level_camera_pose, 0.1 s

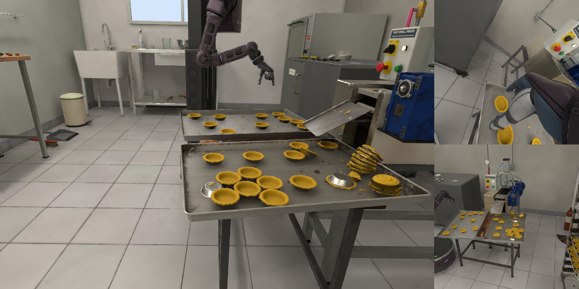R 279 183 1415, 0 100 0, 95 0 -31, 44, tips 13 1 106, 13 78 107, 5 37 61, -8 33 55, -18 33 49. Base. Camera 359, 1 37 93, 100 -2 0
R570546604500600500595500469044t500500500i500500500m500500500r500500500l500500500 B500500500

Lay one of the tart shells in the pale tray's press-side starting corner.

R577553594500600500596500471054t500493498i500507498r500500501l500500501
